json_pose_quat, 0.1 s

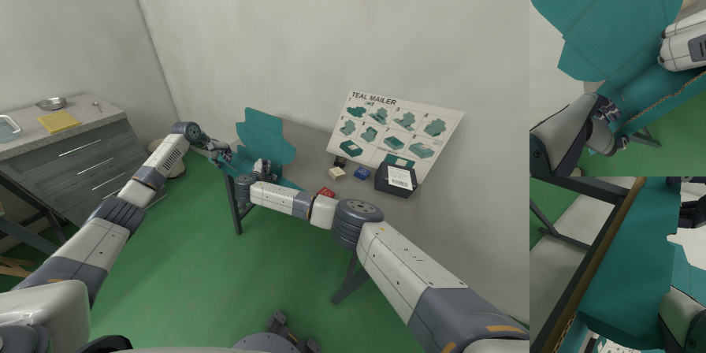R 686 31 836, 53 -75 -39, 81 58 -1, 0, tips 17 36 106, 20 50 107, 7 45 62, -10 43 56, -22 41 51. L 712 258 850, 2 -1 -100, -84 54 -2, 36, tips 15 -23 124, 21 -74 125, 4 -74 125, -12 -74 122, -28 -76 109. Base. Head 6 44. Camera 127 9 1342, 72 8 -69, 11 -99 0
{"right": {"position": [0.686, 0.031, 0.836], "rotation": [0.490, 0.379, 0.742, -0.255], "gripper": 0.000, "thumb": [0.017, 0.036, 0.106], "index": [0.020, 0.050, 0.107], "middle": [0.007, 0.045, 0.062], "ring": [-0.010, 0.043, 0.056], "little": [-0.022, 0.041, 0.051]}, "left": {"position": [0.712, 0.258, 0.850], "rotation": [0.005, -0.477, 0.879, -0.010], "gripper": 0.036, "thumb": [0.015, -0.023, 0.124], "index": [0.021, -0.074, 0.125], "middle": [0.004, -0.074, 0.125], "ring": [-0.012, -0.074, 0.122], "little": [-0.028, -0.076, 0.109]}, "base": [0.000, 0.000, 0.000], "head": [0.111, 0.761]}

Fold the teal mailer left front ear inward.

{"right": {"position": [0.690, 0.026, 0.824], "rotation": [0.504, 0.378, 0.730, -0.266], "thumb": [0.020, 0.055, 0.094], "index": [0.024, 0.034, 0.095], "little": [-0.021, 0.041, 0.052]}, "left": {"position": [0.737, 0.281, 0.851], "rotation": [0.040, -0.476, 0.875, -0.076], "gripper": 0.032, "thumb": [0.015, -0.022, 0.124], "index": [0.021, -0.072, 0.125], "middle": [0.004, -0.072, 0.125], "ring": [-0.012, -0.072, 0.122], "little": [-0.028, -0.074, 0.109]}, "head": [0.112, 0.760]}
